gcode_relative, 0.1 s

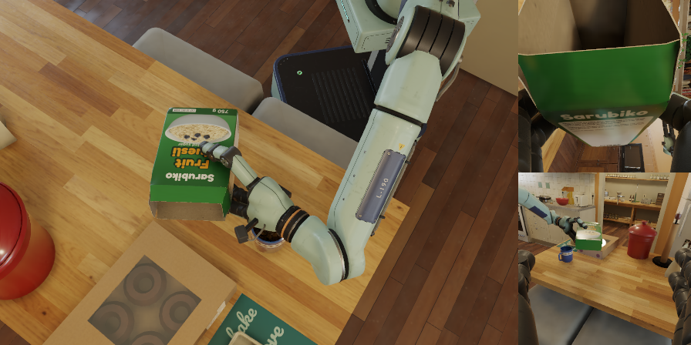R 477 -30 394, 37 92 -11, 93 -37 1, 152, tips 0 -92 177, 15 90 178, -15 90 178. L 603 591 219, 61 -78 -17, -1 -22 98, 63, tips 0 44 176, 15 -41 178, -15 -41 178. Camera 614 965 985, -11 -41 -91, -98 20 3

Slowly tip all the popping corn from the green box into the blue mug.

T2 G91 G1 X10.5 Y-3.8 Z-0.3 A3.3 B-2.1 C-1.4 S48.3
